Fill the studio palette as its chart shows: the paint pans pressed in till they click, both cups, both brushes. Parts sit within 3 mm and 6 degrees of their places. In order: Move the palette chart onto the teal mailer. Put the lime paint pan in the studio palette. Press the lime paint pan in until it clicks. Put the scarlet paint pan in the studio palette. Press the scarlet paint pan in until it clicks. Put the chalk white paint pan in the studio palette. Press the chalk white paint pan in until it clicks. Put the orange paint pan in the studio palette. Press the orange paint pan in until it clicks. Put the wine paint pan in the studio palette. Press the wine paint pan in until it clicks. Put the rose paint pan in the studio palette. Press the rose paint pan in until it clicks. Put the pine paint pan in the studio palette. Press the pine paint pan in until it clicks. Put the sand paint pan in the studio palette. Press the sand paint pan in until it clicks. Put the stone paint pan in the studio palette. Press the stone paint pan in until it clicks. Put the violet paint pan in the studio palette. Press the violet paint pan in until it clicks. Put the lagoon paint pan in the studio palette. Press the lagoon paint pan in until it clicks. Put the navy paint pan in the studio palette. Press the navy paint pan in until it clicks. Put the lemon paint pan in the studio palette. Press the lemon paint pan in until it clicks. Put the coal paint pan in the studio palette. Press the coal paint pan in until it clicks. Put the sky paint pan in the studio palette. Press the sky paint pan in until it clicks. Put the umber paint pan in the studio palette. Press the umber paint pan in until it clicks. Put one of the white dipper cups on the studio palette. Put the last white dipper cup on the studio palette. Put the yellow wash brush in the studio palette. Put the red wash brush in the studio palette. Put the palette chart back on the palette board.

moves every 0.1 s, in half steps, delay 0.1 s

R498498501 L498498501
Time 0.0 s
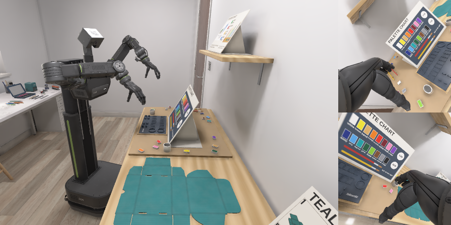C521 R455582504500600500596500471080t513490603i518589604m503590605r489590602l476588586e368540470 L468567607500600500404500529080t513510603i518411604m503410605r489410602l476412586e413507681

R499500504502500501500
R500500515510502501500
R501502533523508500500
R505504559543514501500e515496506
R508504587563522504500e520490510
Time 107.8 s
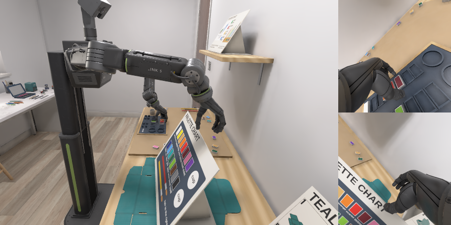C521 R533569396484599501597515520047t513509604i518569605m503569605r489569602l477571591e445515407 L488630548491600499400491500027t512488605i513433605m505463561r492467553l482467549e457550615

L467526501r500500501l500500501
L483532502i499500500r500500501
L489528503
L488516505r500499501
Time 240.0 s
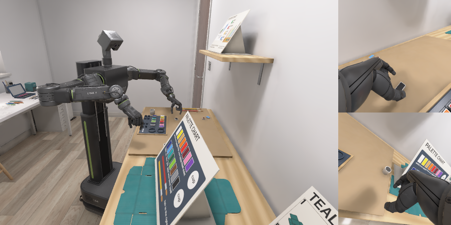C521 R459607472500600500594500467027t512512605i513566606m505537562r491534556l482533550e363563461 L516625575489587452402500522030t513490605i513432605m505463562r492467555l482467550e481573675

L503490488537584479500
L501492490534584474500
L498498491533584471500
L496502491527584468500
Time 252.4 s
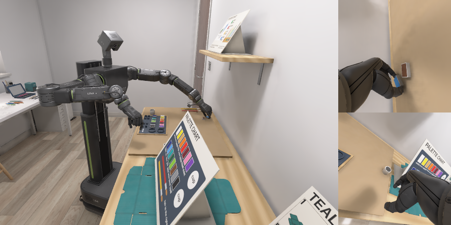C521 R459607472500600500594500467027t512512605i513566606m505537562r491534556l482533550e363564461 L577636585540588527444500583015t513481604i513443605m505464561r492466554l482467549e492570636

Lm500500497r500500498l500500498
L497498503r500500498
Lm500500497r500500498l500500498
hold
Lm500500497r500500498l500499498
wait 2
L498480501t502486497m500499499r500499498l500499498
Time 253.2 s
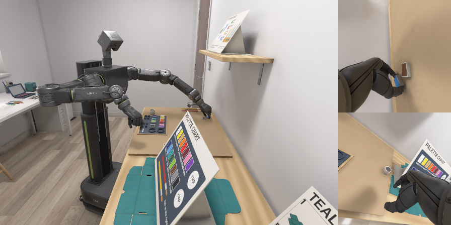C521 R459607472500600500594500467027t512512605i513566606m505537562r491534556l482533550e363564461 L577636585540588527444500583015t513481604i513443605m505463554r492467550l482466544e492570636

L493464502500504500500
L470458502500528500500e499468543
L440464500500556500500
L407472500500578500500m500500499r500499499
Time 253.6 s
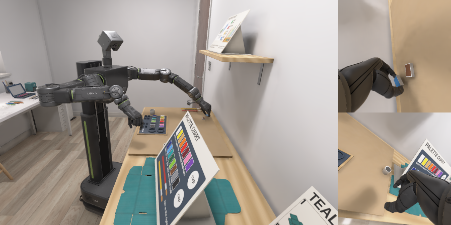C521 R459607472500600500594500467027t512512605i513566606m505537562r491534556l482533550e363564461 L575631585541588524450500586015t513481604i513443605m505463553r492466548l482465543e492568639

L379480496498588499500
L358482495498592499500
L344486493498594499500
L337488491498596501500
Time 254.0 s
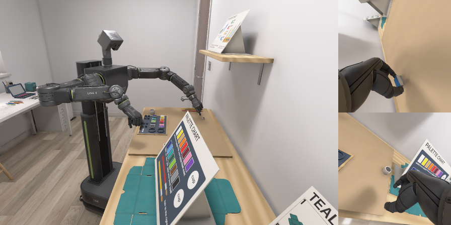C521 R459607472500600500594500467027t512512605i513566606m505537562r491534556l482533550e363563461 L557628584548588504493499600015t513481604i513443605m505463552r492465547l482465543e489566655

L333490490498598501500e468532572
L331492490498598501500e472528557
L329494489499598502500e479520540
L329498489499596502500e484520527
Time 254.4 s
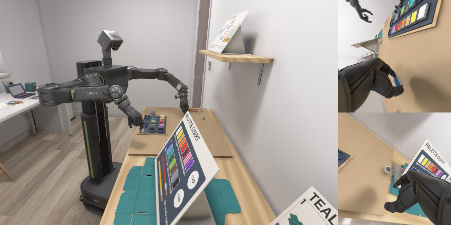C521 R459607472500600500594500467027t512512605i513566606m505537562r491534556l482533550e363563461 L531627581544587480543499590015t513481604i513443605m505463552r492465547l482465543e484570669

L329500487499596502500e490520516
L331502488499596504500e498518501
L337502489499596504500e506514487
L343504489499598504500
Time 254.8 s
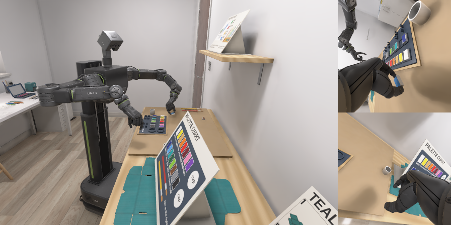C521 R459607472500600500594500467027t512512605i513566606m505537562r491534556l482533550e363564461 L505627579529587461581499558015t513481604i513443605m505463552r492465547l482465543e482573673

L354506490499594502500
L370510490499584502500
L391514491501566502500
L425516494501544502500t500486497r499499500
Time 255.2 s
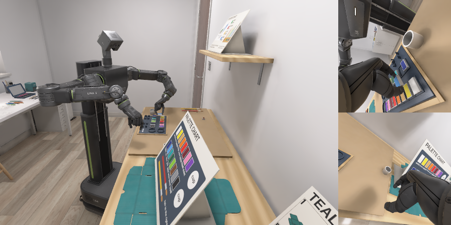C521 R459607472500600500594500467027t512512605i513566606m505537562r491534556l482533550e363564461 L482628577507588452599499514015t513481604i513443605m505463552r492465547l482465543e483575669

L457514497
L483510502
L493506502
hold
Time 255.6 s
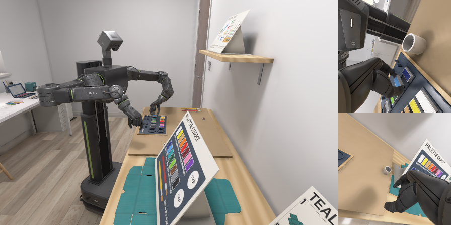C521 R459607472500600500594500467027t512512605i513566606m505537562r491534556l482533550e363564461 L475630576500588452600500499015t513481604i513443605m505463552r491464547l482465543e485577665

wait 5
L500500500
hold
hold
hold
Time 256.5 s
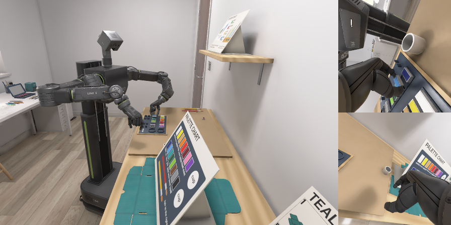C521 R459607472500600500594500467027t512512605i513566606m505537562r491534556l482533550e363564461 L475631576499588452600500499015t513481604i513443605m505463552r491464547l482465543e485578665

L499504502501498498500e502492499
L499510502
L499516502501498496500
L499518502
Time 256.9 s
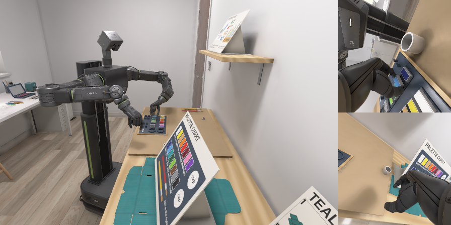C521 R459607472500600500594500467027t512512605i513566606m505537562r491534556l482533550e363564461 L475632576500588452600500500015t513481604i513443605m505463552r491464547l482465543e485577665

L498514501
L493508502
hold
hold
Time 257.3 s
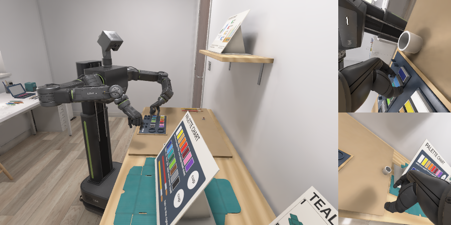C521 R459607472500600500594500467027t512512605i513566606m505537562r491534556l482533550e363564461 L475633576502588453600499500015t512481604i512444605m505463552r491464547l482465543e485577665

hold
hold
L500500500t501490498i501509498
L502500501t500496499i500503499
Lt500501500i500499500
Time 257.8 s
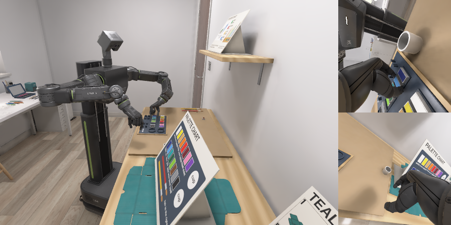C521 R459607472500600500594500467027t512512605i513566606m505537562r491534556l482533550e363564461 L475634576501588453600499500015t513481604i512443605m505463552r491464547l482465543e485578665

Li500499500
Lt500502500i500499500
Lt500503500i500498500
Lt500506500i500494500m500500502r500501501l500500501
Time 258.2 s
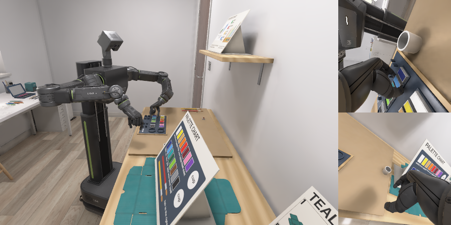C521 R459607472500600500594500467027t512512605i513566606m505537562r491534556l482533550e363564461 L475634576501588453600499500018t513483604i512441605m505463552r491464547l482465543e485578665

L499496502i501492500m500500505r500502503
L498482501507498498500r500501505l500502504
L500470500519498493500i500498500m500500505r500501504l501503504
L512468495537496485500m500500505l501501504
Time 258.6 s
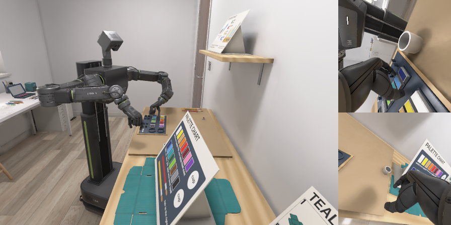C521 R459607472500600500594500467027t512512605i513566606m505537562r491534556l482533550e363564461 L475633576502589454600498501027t513488605i513433605m505463557r491466551l482466545e485577664

L525474492555494480500r500500502l501500503e532436420
Re502496501 L534482488569492475500m500501503e534414389
L539486488569492473500r500500502e527398375
L531490492553494479500m500500501r500500502l500500501e516418401
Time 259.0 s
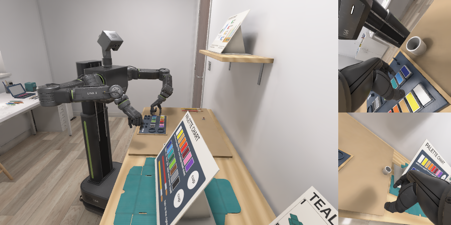C521 R459607472500600500594500467027t512512605i513566606m505537562r491534556l482533550e363564461 L479630575512597481599488501027t513488604i512434605m505463562r491466553l482467549e489569655

L518494496531496485500e506448439
L506516502l500500501e502474463
L501534504505500497500e501488473
L501534504
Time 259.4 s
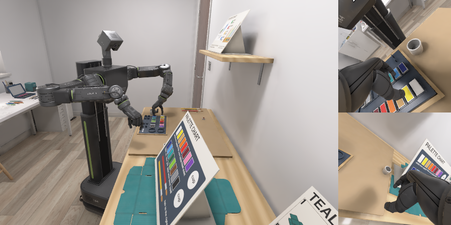C521 R458607472500600500594500467027t512512605i513566606m505537562r491534556l482533550e363564461 L482630575520598500598480501027t513488604i512434605m505463562r491466555l482467550e491559642

L501524502
L505514503i500497501
L507504504i500496502
L505502503i500495502
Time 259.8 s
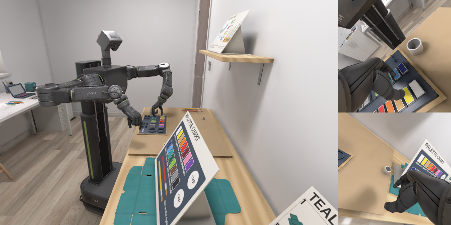C521 R458607472500600500594500467027t512512605i513566606m505537562r491534556l482533550e363564461 L482631575519598500598481500026t513488604i512436604m505463562r491466555l482467550e491557640

L503502503i501495502
hold
hold
hold
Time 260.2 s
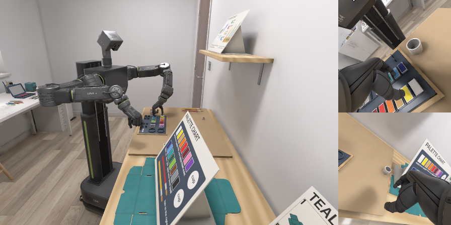C521 R459607472500600500594500467027t512512605i513566606m505537562r491534556l482533550e363564461 L482630575519598500598481500027t513488605i513433606m505463562r491466555l482467550e491557641

hold
L499490504t500502500i501495500
L505474503498496499500
L534466505489476501500i501495500
L568466508481452503500i499500500e493500556
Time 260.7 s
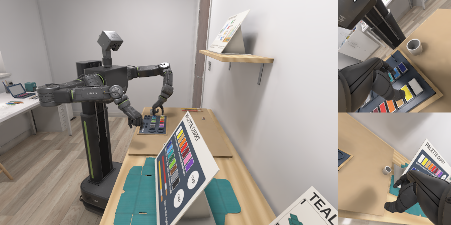C521 R459607472500600500594500467027t512512605i513566606m505537562r491534556l482533550e363564461 L483628575520598500598480501031t513490605i513429606m505463562r491466555l482467550e491556641

L611476511474432503500i499502500e491508564
L645484514470422502500e490516561
L666490515469420498500e493528548
L676494514468420496500e495532536
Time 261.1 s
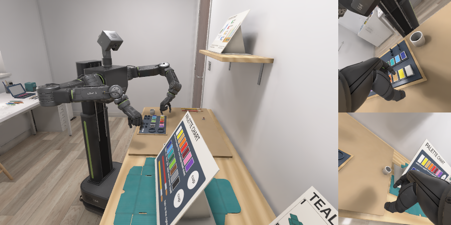C521 R459607472500600500594500467027t512512605i513566606m505537562r491534556l482533550e363564461 L500625576518598494592485537031t513490605i513430606m505463562r491466555l482467550e490557650

L680496515470420490500e499530518
L682500518470420488500e500528506
L682500516471422484500
L680502515474422481500
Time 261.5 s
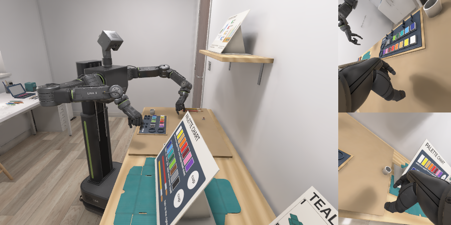C521 R459607472500600500594500467027t512512605i513566606m505537562r491534556l482533550e363564461 L528624577526596488567491574030t513490605i513431606m505463562r491466555l482467550e490561654

L672506513477422477500
L660508512480422476500
L638510510483434477500e511526453
L609512509487446480500
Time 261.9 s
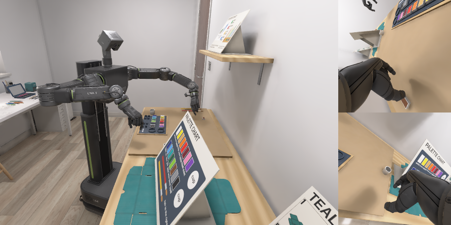C521 R459607472500600500594500467027t512512605i513566606m505537562r491534556l482533550e363563461 L556625579540591490531497595030t513490605i513431606m505463562r491466555l482467550e491567650

L571510505492466485500
hold
L514502502
hold
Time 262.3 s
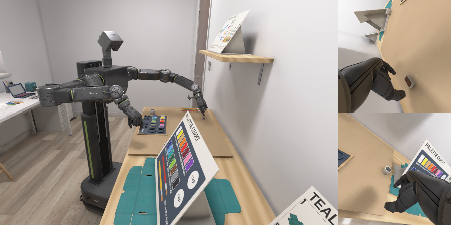C521 R459607472500600500594500467027t512512605i513566606m505537562r491534556l482533550e363564461 L567626580547588494512500599030t513490605i513431606m505463562r491466555l482467550e491569644

hold
hold
L496526501t500497500i500502500
L491552502t500495500i500504500
L491558502
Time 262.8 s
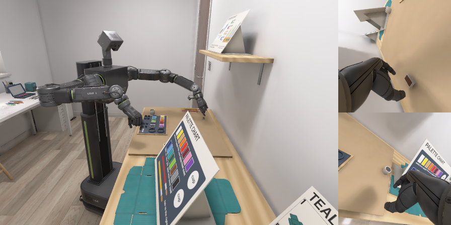C521 R459607472500600500594500467027t512512605i513566606m505537562r491534556l482533550e363564461 L568627580548588495512500599030t513490605i513431606m505463562r491466555l482467550e491570644

L493546502t500496500i500505500
Lt500496500i500506500
Lt500496500i500506500
Lt500496500i500507500
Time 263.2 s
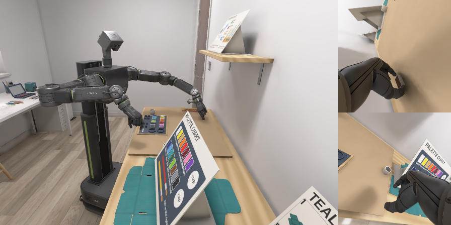C521 R459607472500600500594500467027t512512605i513566606m505537562r491534556l482533550e363564461 L567635580548588494512500599022t513484605i513437606m505463562r491466555l482467550e491575643

Lt500496500i500507500
Lt500496500i500507500
Lt500496499i500506498
L499496502t500491498i501510497m500500498r500500498l500500498
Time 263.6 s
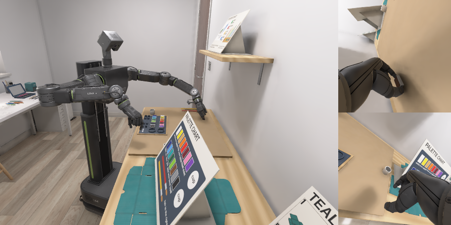C521 R459607472500600500594500467027t512512605i513566606m505537562r491534556l482533550e363564461 L567635580548588494512500599016t513482605i512442606m505463562r491466555l482467550e491575643

L499482502t501486496i502514495m500500497
L492466500500504500500t501485496r500500498l501500498
L461458492500526500500t501484496i502514496m500500497r500500498l501499498e499472520
L421460479500552500500r500500498
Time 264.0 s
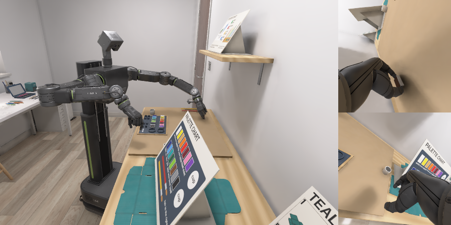C521 R459607472500600500594500467027t512512605i513566606m505537562r491534556l482533550e363564461 L567634580548588494512500599015t513481604i512444605m505463560r491466553l482467548e491574644

L383468466500568500500t501486497m500500497r500500498l500500498
L356478457500576500500
L341484451499576502500t501485497m500500497r500500498l500500498
L335488450499574502500e496498524
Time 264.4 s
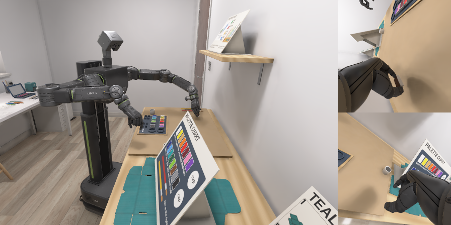C521 R459607472500600500594500467027t512512605i513566606m505537562r491534556l482533550e363564461 L552628575545587481541499591015t513481604i512444605m506463557r492466551l482467546e490570650

L333492449499572502500e496496515
L332494449499570502500m500500498r500499498l500499498e499496504
L332498449499570502500e503496490
L332500447499570502500
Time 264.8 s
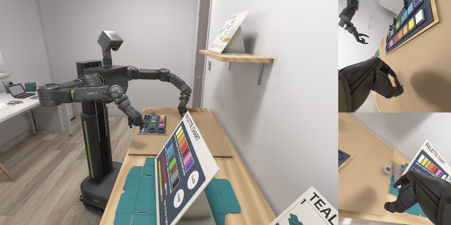C521 R459607472500600500594500467027t512512605i513566606m505537562r491534556l482533550e363564461 L527627566534587466572499569015t513481604i512444605m506463554r492466549l482466544e489569654

L332502447499570502500
L334502447499572502500m500499499r500499499
L340504449499572502500e511512437
L351506452499570502500e510510430
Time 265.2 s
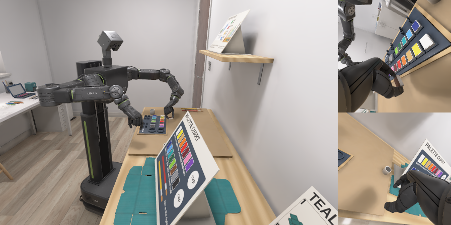C521 R459607472500600500594500467027t512512605i513566606m505537562r491534556l482533550e363564461 L501627557520587456592499538015t513481604i512444605m506463553r492465548l482465543e490570651

L372510459499558502500e508512430
L397514468499546502500e505512441
L433514480499528502500
L463514492
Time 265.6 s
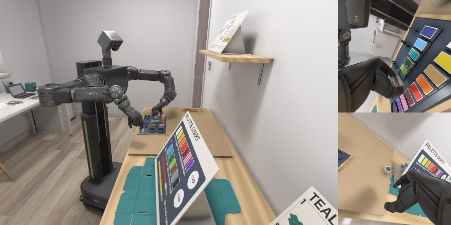C521 R459607472500600500594500467027t512512605i513566606m505537562r491534556l482533550e363564461 L479629550504588452600499506015t513481604i512444605m506462552r492464547l482465543e492571641

hold
hold
L498502501
hold
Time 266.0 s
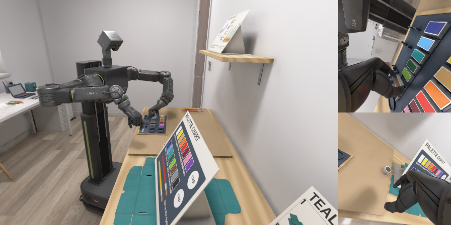C521 R459607472500600500594500467027t512512605i513566606m505537562r491534556l482533550e363564461 L475631549500588452600500500015t513481604i512444605m506462552r492464547l482465543e492572638

hold
hold
L501504504502502499500
L500510506
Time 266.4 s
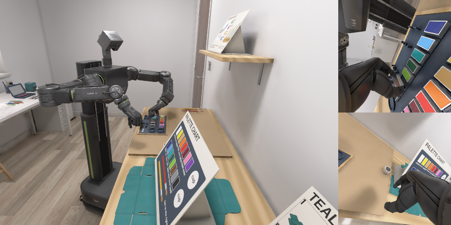C521 R459607472500600500594500467027t512512605i513566606m505537562r491534556l482533550e363564461 L475631549500588452600500500015t513481604i512444605m506462552r492464547l482465543e492572638

L501516504
L499518504
L495514503
L493508502
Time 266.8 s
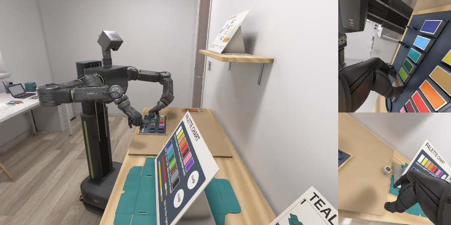C521 R459607472500600500594500467027t512512605i513566606m505537562r491534556l482533550e363564461 L475633549500588453600500499015t512481604i512444605m506462552r492464547l482465543e492573637

L493504502
hold
hold
L499500502t501489497i502510497
L501498502t500496499i500503499
